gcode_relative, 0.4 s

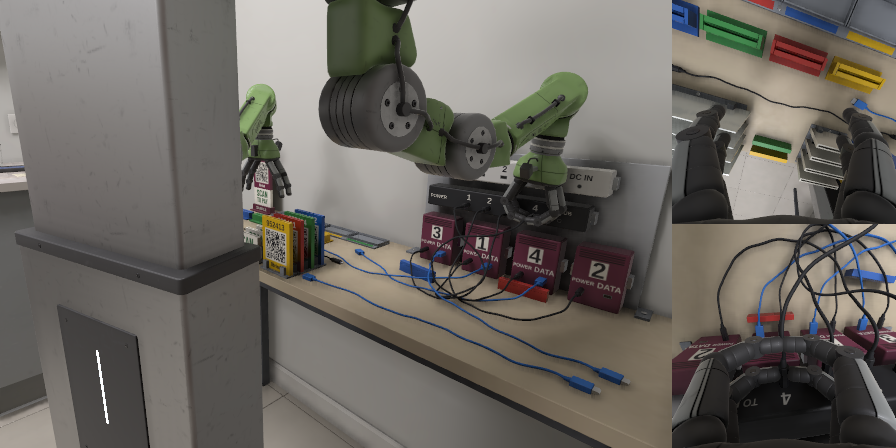R 515 -375 156, 7 10 -99, 26 96 11, 0, tips 18 -5 129, 18 4 129, -18 10 129, -18 -11 129. L 557 342 144, 2 1 -100, 1 -100 -1, 126, tips 18 74 147, 18 -74 147, -18 -74 147, -18 74 147. Base. Camera -403 -409 367, 85 45 -26, 47 -88 2

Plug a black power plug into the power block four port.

T1 G91 G1 X-5.5 Y1.1 Z-0.2 A0.0 B0.0 C0.0 S0.6
T1 M100 (thumb) 0.0 -12.4 10.1
T1 M100 (index) 0.0 16.7 14.8
T1 M100 (middle) 0.0 14.5 14.3
T1 M100 (ring) 0.0 -14.4 13.9
T2 G91 G1 X0.8 Y-0.2 Z-0.3
M100 (base) 0.2 0.0 0.0
